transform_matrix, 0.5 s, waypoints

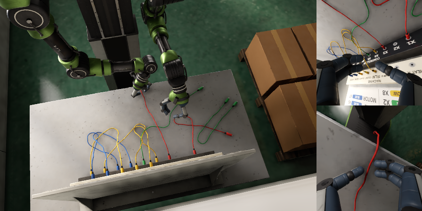R 118 92 856, 0 0 -100, -55 83 0, 20, tips 0 -19 129, 12 18 131, -12 18 130. L 364 201 1063, 38 -37 -84, 71 71 1, 24, tips 0 21 129, 12 -20 131, -12 -20 130. Base. Camera 737 67 2153, -37 7 -93, 19 98 0
right matrix: -0.832 -0.555 -0.004 0.118 -0.555 0.832 -0.002 0.092 0.004 0.001 -1.000 0.856; gripper: 0.020; thumb: 0.000 -0.019 0.129; index: 0.012 0.018 0.131; middle: -0.012 0.018 0.130
left matrix: -0.593 0.707 0.385 0.364 0.601 0.707 -0.374 0.201 -0.536 0.009 -0.844 1.063; gripper: 0.024; thumb: 0.000 0.021 0.129; index: 0.012 -0.020 0.131; middle: -0.012 -0.020 0.130
base: 0.000 0.000 0.000

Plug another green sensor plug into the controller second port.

right matrix: -0.832 -0.554 -0.003 0.118 -0.554 0.832 0.000 0.092 0.002 0.002 -1.000 0.850; gripper: 0.011; thumb: 0.000 -0.015 0.129; index: 0.012 0.013 0.130; middle: -0.012 0.013 0.130
left matrix: -0.593 0.707 0.385 0.364 0.601 0.707 -0.374 0.200 -0.536 0.010 -0.844 1.063; thumb: 0.000 0.021 0.130; index: 0.012 -0.020 0.130; middle: -0.012 -0.021 0.130
